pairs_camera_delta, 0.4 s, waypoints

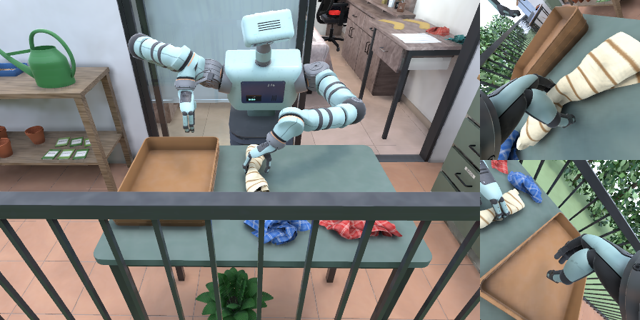R -157 -111 989, 2 74 67, -4 67 -74, 25, tips 13 21 105, 18 58 105, 3 57 105. L 61 35 1014, 3 84 55, 99 -9 8, 44, tips 12 -13 104, 18 -70 105, 3 -70 106. Base. Camera 1468, -2 -81 -59

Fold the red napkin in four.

R: position x=+0 y=+0 z=+0 grip=-1 thumb thumb_x=+0 thumb_y=+0 thumb_z=+0 index index_x=+0 index_y=+0 index_z=+0 middle middle_x=+0 middle_y=+1 middle_z=+0 | L: position x=+1 y=-1 z=-1 grip=+5 thumb thumb_x=+0 thumb_y=+4 thumb_z=+0 index index_x=+0 index_y=-1 index_z=+0 middle middle_x=+0 middle_y=-1 middle_z=+0
